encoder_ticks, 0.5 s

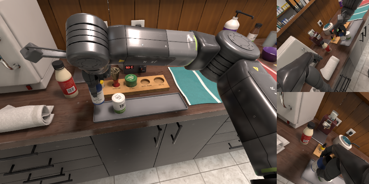R joints 105 13 -79 105 -115 96 -90, 459 56 1037, 0 8 -100, 100 1 0, 34, tips 15 21 124, 24 69 125, 6 71 125, -10 43 56, -22 42 51. L joints 127 82 -75 115 109 -93 13, 353 337 1153, 0 0 -100, -88 47 0, 96, tips 15 12 123, 21 -106 124, 4 -106 125, -13 -107 122, -28 -104 102. Torso joints 238. Base. Head -11 39. Camera 121 -14 1330, 70 -16 -70, -20 -98 2
3247,2193,1144,3238,744,3139,1022,34,15,21,124,24,69,125,6,71,125,-10,43,56,-22,42,51,3491,2979,1196,3357,3288,992,2191,96,15,12,123,21,-106,124,4,-106,125,-13,-107,122,-28,-104,102,238,0,0,2048,1918,2492

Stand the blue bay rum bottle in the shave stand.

3261,2307,1174,3247,780,3122,919,19,16,38,120,23,62,123,6,63,123,-11,43,56,-21,41,52,3491,2979,1196,3358,3288,992,2191,96,15,12,123,21,-106,124,4,-106,125,-13,-107,122,-28,-104,102,238,0,0,2048,1917,2492
